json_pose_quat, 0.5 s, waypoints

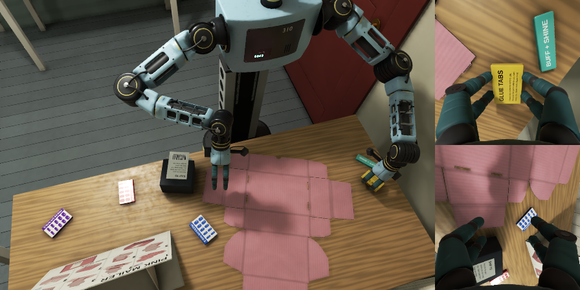R 425 -268 141, 39 -11 -92, 88 -27 40, 75, tips 19 -45 131, 19 45 132, -19 46 132, -19 -46 132. L 550 309 37, -1 -1 -100, -37 93 0, 44, tips 19 29 131, 19 -31 131, -19 -30 131, -19 30 131. Base. Camera 854 -403 1140, -48 14 -87, 27 96 0
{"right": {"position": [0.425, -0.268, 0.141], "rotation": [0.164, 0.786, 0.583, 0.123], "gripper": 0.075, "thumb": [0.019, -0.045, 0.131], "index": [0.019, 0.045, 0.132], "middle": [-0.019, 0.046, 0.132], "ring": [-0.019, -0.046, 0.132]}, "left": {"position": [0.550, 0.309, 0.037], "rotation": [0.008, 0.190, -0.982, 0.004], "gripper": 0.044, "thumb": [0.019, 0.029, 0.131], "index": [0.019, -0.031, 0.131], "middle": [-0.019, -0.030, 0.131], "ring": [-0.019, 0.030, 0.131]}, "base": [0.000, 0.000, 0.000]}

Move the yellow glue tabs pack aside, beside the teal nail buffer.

{"right": {"position": [0.424, -0.268, 0.141], "thumb": [0.019, -0.046, 0.131], "index": [0.019, 0.046, 0.131], "middle": [-0.019, 0.046, 0.131], "ring": [-0.019, -0.046, 0.131]}, "left": {"position": [0.559, 0.312, 0.013], "rotation": [-0.002, 0.173, -0.985, 0.000], "gripper": 0.051, "thumb": [0.019, 0.034, 0.131], "index": [0.019, -0.035, 0.131], "middle": [-0.019, -0.035, 0.131], "ring": [-0.019, 0.035, 0.131]}}
